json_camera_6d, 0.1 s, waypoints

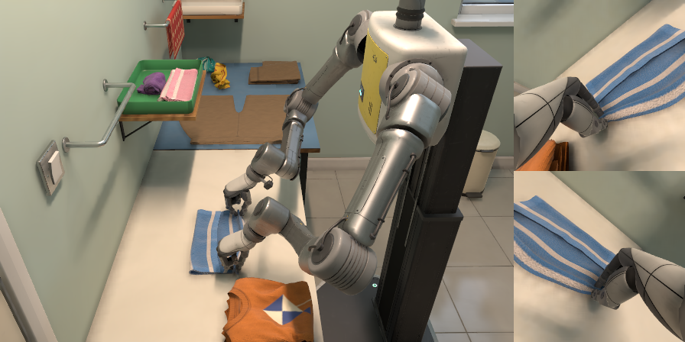R -62 139 1497, 4 82 57, -100 4 1, 0, tips 17 40 133, 18 59 133, 7 48 68, -11 47 60. L -65 276 1296, 4 82 57, 100 -4 -1, 0, tips 17 -40 134, 18 -59 134, 7 -49 67, -12 -47 60. Base. Camera 984, -1 -82 -57
{"right": {"position": [-0.062, 0.139, 1.497], "rotation": [0.015, 0.570, -0.822, -0.999, 0.042, 0.011], "gripper": 0.000, "thumb": [0.017, 0.040, 0.133], "index": [0.018, 0.059, 0.133], "middle": [0.007, 0.048, 0.068], "ring": [-0.011, 0.047, 0.060]}, "left": {"position": [-0.065, 0.276, 1.296], "rotation": [-0.016, -0.571, 0.821, 0.999, -0.044, -0.012], "gripper": 0.000, "thumb": [0.017, -0.040, 0.134], "index": [0.018, -0.059, 0.134], "middle": [0.007, -0.049, 0.067], "ring": [-0.012, -0.047, 0.060]}, "base": [0.000, 0.000, 0.000]}

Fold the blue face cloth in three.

{"right": {"position": [-0.072, 0.119, 1.483], "rotation": [0.015, 0.569, -0.822, -0.991, 0.115, 0.062], "gripper": 0.001, "thumb": [0.018, 0.052, 0.129], "index": [0.019, 0.051, 0.130], "middle": [0.007, 0.048, 0.068], "ring": [-0.011, 0.047, 0.060]}, "left": {"position": [-0.075, 0.256, 1.282], "rotation": [-0.024, -0.563, 0.826, 0.992, -0.115, -0.049], "gripper": 0.000, "thumb": [0.018, -0.054, 0.128], "index": [0.020, -0.048, 0.130], "middle": [0.007, -0.048, 0.068], "ring": [-0.012, -0.047, 0.060]}, "base": [-0.001, 0.000, 0.000]}
